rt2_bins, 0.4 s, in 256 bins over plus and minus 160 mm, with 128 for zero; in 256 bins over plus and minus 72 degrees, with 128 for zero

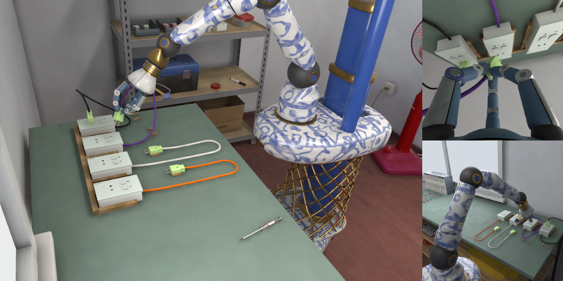R 681 -80 123, 62 1 -79, 54 73 43, 8, tips 0 -16 147, 3 2 141, -14 9 146. Base. Camera 861 966 686, -36 -76 -54, -92 40 5

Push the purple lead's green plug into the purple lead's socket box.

0 164 137 127 94 147 180 255 128 128 128 129 128 129 128 128 128 128 128 128
